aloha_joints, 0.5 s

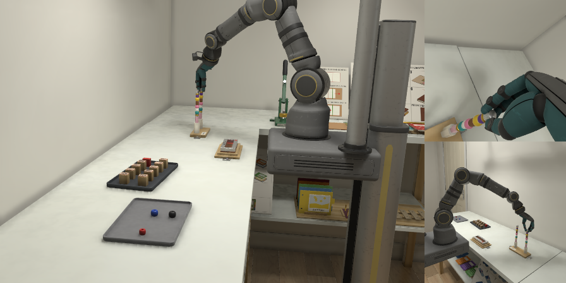R joints 19 20 -22 99 -12 30 33, 444 -330 970, 0 3 -100, 47 -88 -3, 1, tips 7 33 103, 21 45 105, 5 50 106. Torso joints 517. Base. Camera 181 1403 1174, 12 -97 -23, -99 -13 3
[0.324, 0.352, -0.391, 1.720, -0.203, 0.528, 0.575, 0.02, 0.007, 0.033, 0.103, 0.021, 0.045, 0.105, 0.005, 0.050, 0.106, 0.517, 0.000, 0.000, 0.000]

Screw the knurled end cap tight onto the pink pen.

[0.145, 0.413, -0.545, 1.669, -0.344, 0.644, 0.962, 0.00, 0.018, 0.047, 0.098, 0.019, 0.038, 0.103, 0.005, 0.038, 0.100, 0.517, 0.000, 0.000, 0.000]
